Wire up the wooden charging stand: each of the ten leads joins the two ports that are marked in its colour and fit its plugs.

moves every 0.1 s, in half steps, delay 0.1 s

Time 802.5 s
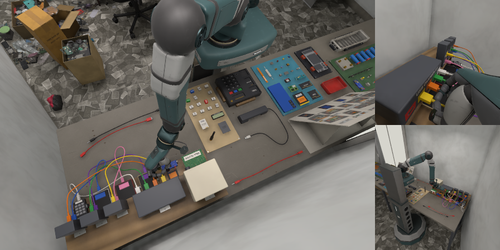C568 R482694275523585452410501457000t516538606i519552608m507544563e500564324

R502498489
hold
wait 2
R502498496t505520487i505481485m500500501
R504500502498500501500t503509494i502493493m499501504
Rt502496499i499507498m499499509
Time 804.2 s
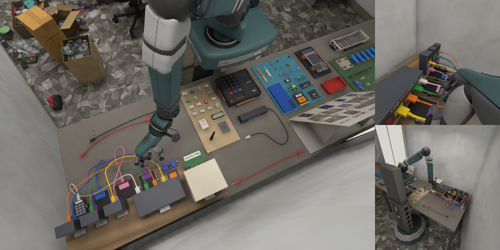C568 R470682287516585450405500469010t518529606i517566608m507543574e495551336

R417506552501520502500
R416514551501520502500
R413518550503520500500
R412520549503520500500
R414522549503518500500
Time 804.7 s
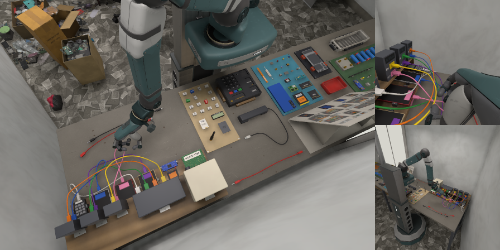C568 R448684300507586449401501488010t518529606i517566608m507543574e484555344

R413522548501518502500
R413522548501518502500
R412524546503516500500
R412526543503516500500
R411528542503514500500
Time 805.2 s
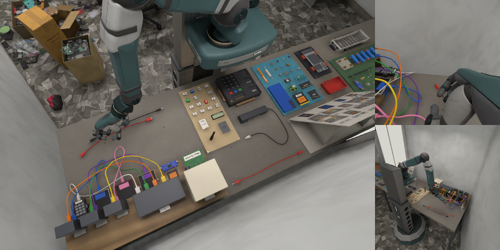C568 R424691312498587451400501504010t518529606i517566608m507543574e473563352

R413530540503514500500
R418530537501512502500
R422528533501510502500
R434524529501508502500
R448518524501506502500
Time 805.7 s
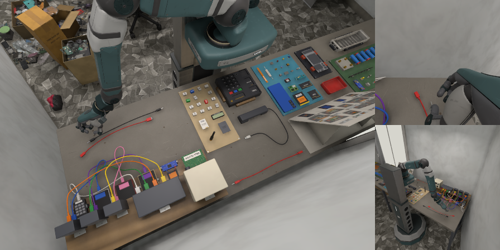C568 R402699320493588452401500515010t518529606i517566608m507543574e464574358

R469510516
R490502507500502500500
hold
hold
hold
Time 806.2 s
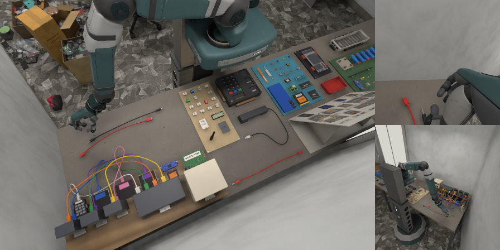C568 R397701323492588453402500518010t518529606i517566608m507543574e463576359

hold
R493514480494502502500t500498500i500501500
R486530461488504504500
R480542447482506506500
R479546438478508507500
R479548438476508505500
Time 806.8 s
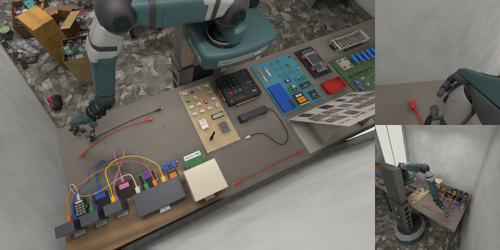C568 R393707314488582445402499521012t518527606i517566608m507543574e462589354

R480548443478506504500
R485546456482506503500
R490544473488504501500
R496536488494502502500
R499528496
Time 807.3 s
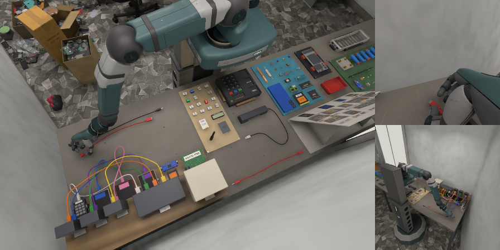C568 R389720301483573433403501526013t518527606i517567608m507543574e463607351

R500514500
hold
hold
hold
Rt500505500i500495500
hold
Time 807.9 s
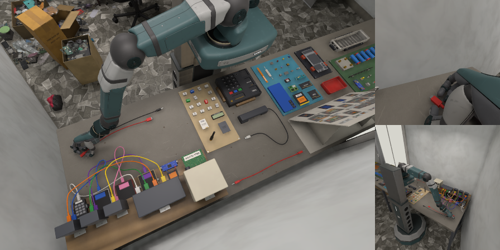C568 R389722301482572433403500526012t518528606i517566608m507543574e463609351

R500500500i501495500
Ri501495500
Rt500501500i501495500
Rt500501500i500495500
R500500500t500498499i500499499
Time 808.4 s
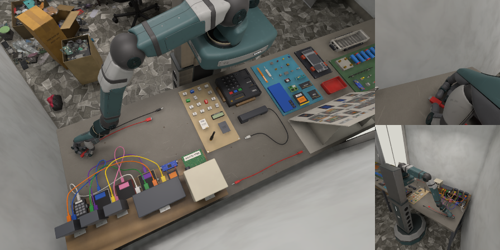C568 R389722301482572433403500526004t518532607i518559608m507543574e463609351

Rt500501498i500498498m500500498
Rm500500497
Rt500503499i500497499m500500497
Rm500500497
Rm500500497
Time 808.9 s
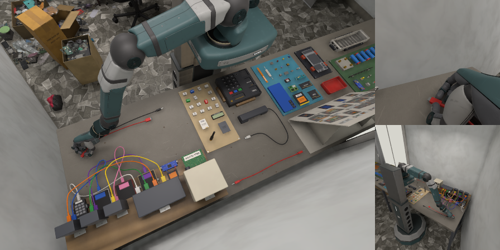C568 R389722301482572433403500526002t518533605i518557607m507543571e463609351

Rt501502500i501496499m500500497
Rm500500497
R500500500502500499500t500502500m500500497
R500500500510494497500m500500497
R500500500522488496500m500501498
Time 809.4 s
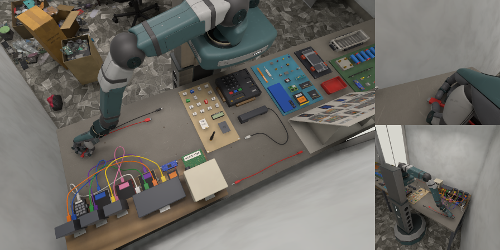C568 R389722301484574435403500524001t518534606i519557608m507543566e463608351

R499502498525484496500
R499506498522484496500
R500506500515490496500
hold
hold
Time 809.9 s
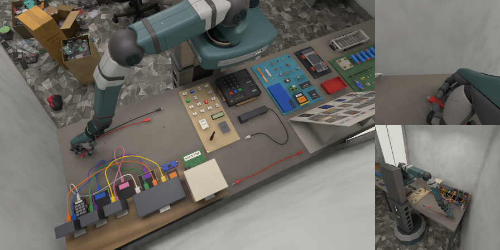C568 R389723302492584446401500514002t518534606i519557608m507544565e463606351

Rt500505498i501494497
R502500499t500512494i502488493m500500501
R504476499t502519489i504481487
R508446497t502522487i504479485m500500499
R518422497500498500500t503523485i505479484
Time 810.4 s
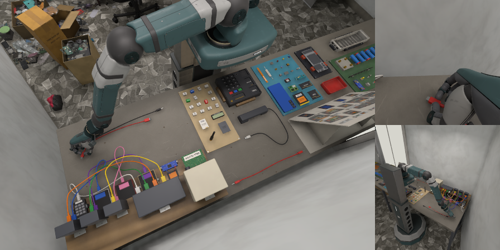C568 R389717302493584446401500514002t518534607i519556608m507544566e463600351

R530412497i505479484m500501498
R542410499500496500500m500501498
R553412500501494502500
R562420503503494500500
R571428504502494499500
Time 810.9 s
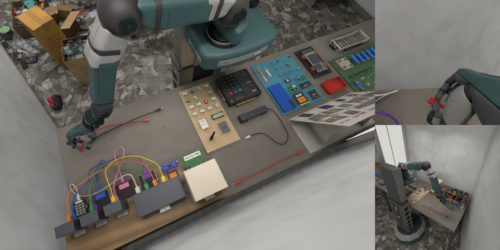C568 R401694303494584447400499510002t518534607i519556608m507545563e468573351

R580438507502492499500
R589448508502492499500
R594460509500492500500
R598470507500490500500
R601486504502488499500
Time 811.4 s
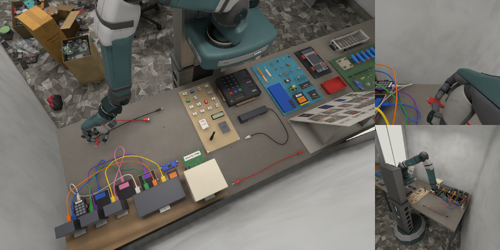C568 R425681306498585447400499502002t518534607i519556608m507545563e478555351

R602500503502486499500
R603514500502486499500
R599526498500486500500
R593540498500484500500
R590550497503484500500
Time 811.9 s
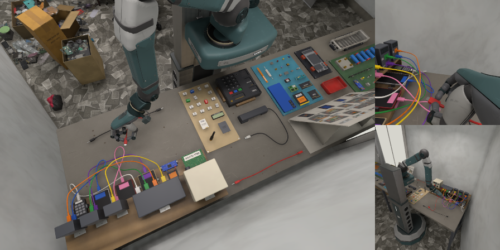C568 R452686307504586449401498490002t518534607i519556608m507545563e483555344

R584558495502484499500
R578566494500484500500
R576570491500484500500
R574568485500482500500
R570564477500480500500
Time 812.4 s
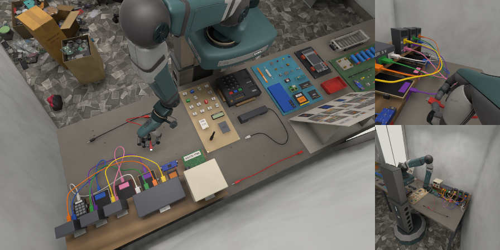C568 R473703305511586451403498474002t518534607i519556608m507545563e484573331

R564556469500480500500
R551544464500484500500
R536532465500486500500
R520516477
R508504491
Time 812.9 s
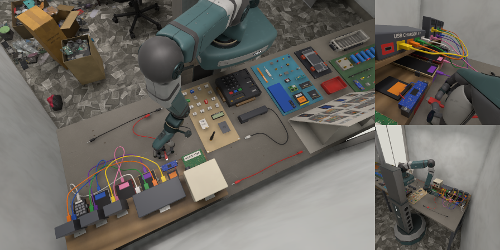C568 R485714297517587453408498461002t518534607i519556608m507545563e491585321

hold
R500500500
hold
hold
R500498497502498499500
R500496493
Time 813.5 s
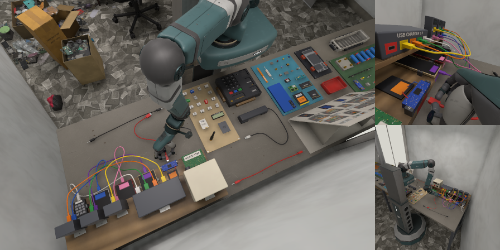C568 R485714297518587453408498461002t518534607i519556608m507545563e491584321

R500496493503498500500
R499498496503498500500
R499500496
hold
hold
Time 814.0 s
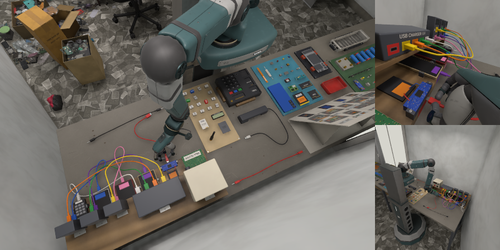C568 R485714296519587455408499460002t518534607i519556608m507545563e492583321

hold
R502500499
hold
R502500499500498500500
R502500499
R502500499
R502500496
hold
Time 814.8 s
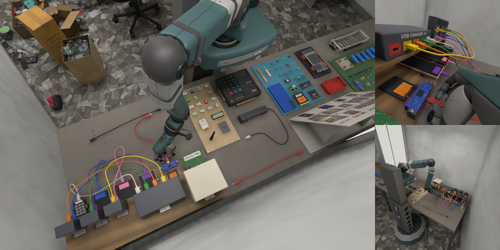C568 R486714295519587455409499459002t518534607i518556608m507545563e492583321

hold
R501500494
hold
hold
R499500496
hold
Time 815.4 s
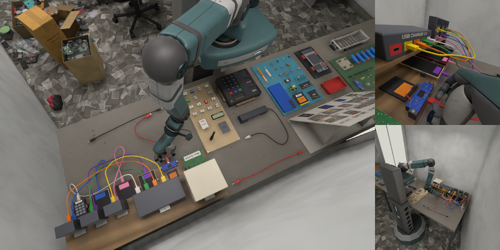C568 R486714295519587455409499459002t518534607i518556608m507545563e493583321

hold
R498502494
R497504492
R498504491
hold
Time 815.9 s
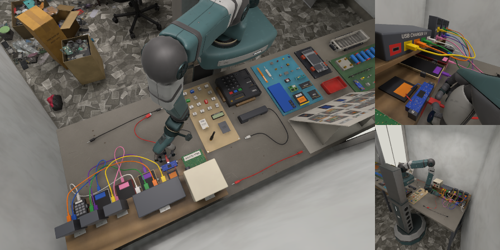C568 R485714294519587455409499459002t517534607i518556608m507545563e493583321

hold
hold
hold
R500502493
R500502490501498502500
hold
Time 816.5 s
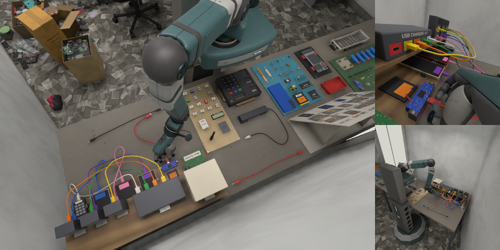C568 R485715294519587455409499459002t517534607i518556608m507545563e493583320

hold
R500500497500500500500
hold
R500500497
Rt504523483i505479485
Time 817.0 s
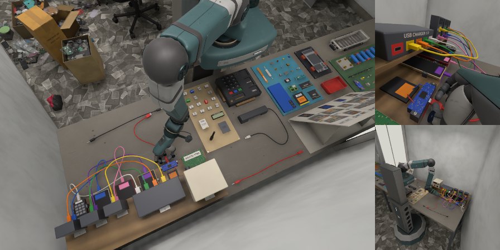C568 R486715293520587455409499458002t517534607i518556608m507545563e493583320

hold
hold
hold
hold
hold
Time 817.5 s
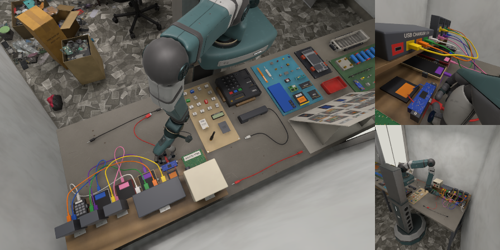C568 R486715293520587455409499458001t517534607i518557609m507545563e493583320

R500498497
R500496497
hold
hold
R502498499
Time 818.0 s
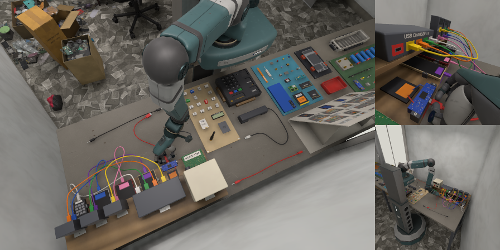C568 R486714293520587456409499458001t516535607i518557609m507545563e493583320

hold
R500498497
R500498500
R496500508500502500500
R492506519500504500500
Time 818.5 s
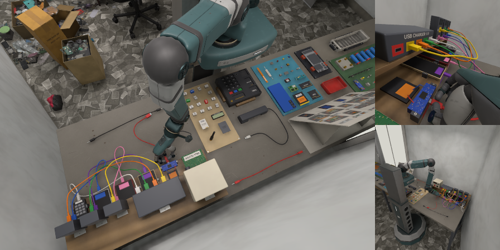C568 R485714294519587455409499459001t517535607i518557609m507545563e493583321

R491518524500506500500t503519487i504481486m500500499
R491530524499508498500t502515490i503484489m500500498
R493530518t501511493i502488492
R494524512502504499500
R496514508t501510494m500500501
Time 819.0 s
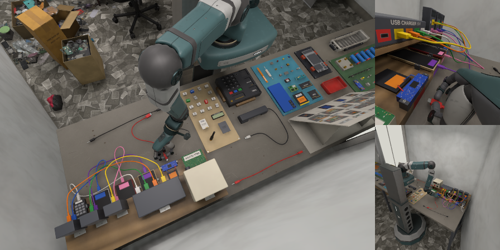C568 R483721299518587454407500463000t517535606i523556609m507545561e489590322

R500504503500502500500
hold
R500500500500500500500
Rt502508496
Rt500499501i499503501m500499502
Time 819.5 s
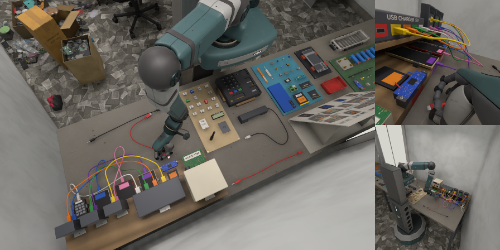C568 R483721299518587454407500464000t517540603i522550605m507545562e489591322

Rt500490503i499513504m500499506
Rt500490504i498514503m500500507
Rt500492502i497510501m500500506
Rm499500506
Rt500497501i498501500
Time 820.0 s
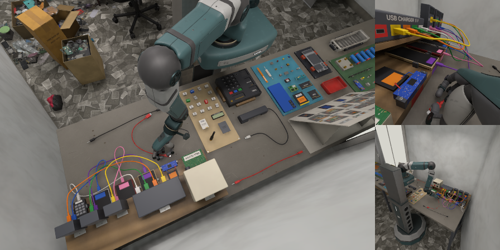C568 R483721299518587454407500464008t518531606i519563608m507544570e489590322

R500502503m500499504
R498504504500502500500i499500500
R495508504
R495510504
R497510502t497498502
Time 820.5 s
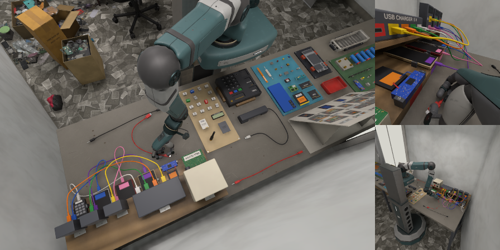C568 R483721300517587454406500465009t521530606i518564608m507543574e488591322

hold
Rt495499502
Rt494499502
R500506500t492495502i499504500
R498494501501498502500
R500482503504496502500t492494502
R501478502506490505500
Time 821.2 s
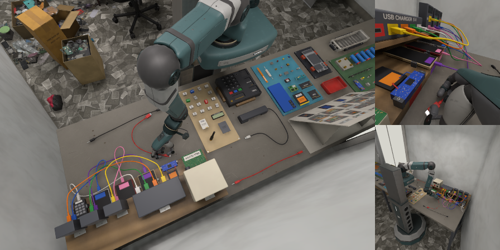C568 R482720300518588455407501464014t515526607i517567608m507543574e488588323

R504480502512486509500t502500500
R505484504516482508500t504502499
R504484505517480510500
R504486505516480508500
R505488504515482506500
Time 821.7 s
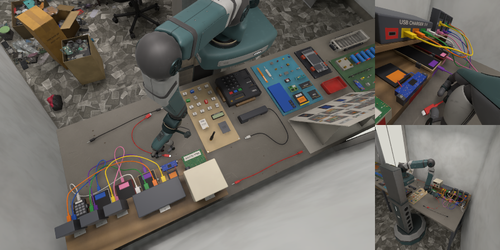C568 R483716302516594470413499451015t516525607i517568608m507543574e490580324

R504492502512486506500
R502494503508490504500
R501496502504494502500
hold
hold
